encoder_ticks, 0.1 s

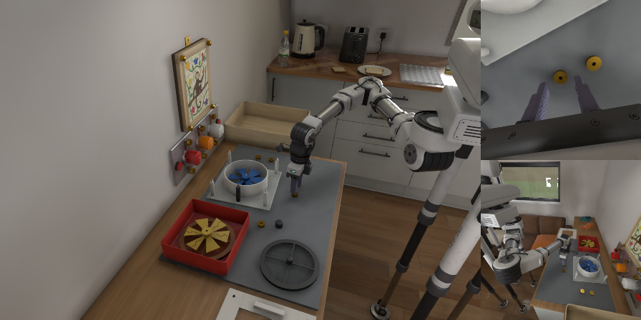R joints 64 98 -95 130 -87 81 -106, 608 0 58, 1 -1 -100, -15 -99 1, 41. Torso joints 586. Base. Camera 487 916 798, 29 -77 -57, -94 -34 0
2781,3165,969,3530,1054,2973,842,41,586,0,0,2048

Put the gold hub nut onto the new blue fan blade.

2779,3160,958,3528,1044,2968,843,41,587,0,0,2048
